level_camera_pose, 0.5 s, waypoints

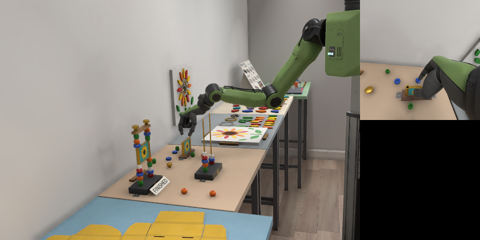R 0 446 1678, -24 94 -26, -75 -1 67, 16, tips 14 25 124, 15 70 125, 7 42 73, -10 40 66. Base. Camera 554, -1 22 97, 100 6 0
R500611669476594474425499567016t500500500i500500500m500500500r500500500 B500500500

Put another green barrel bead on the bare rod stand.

R492622692470593478440500580016
